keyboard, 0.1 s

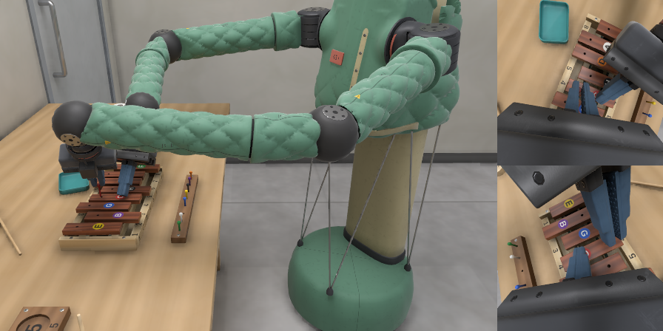R -297 508 876, -15 75 -64, -97 0 23, 0. L -352 477 872, -9 87 49, 98 0 19, 7. Camera 567, 0 45 89, 100 0 0

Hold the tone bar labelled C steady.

L> d1 f1 w1 x6
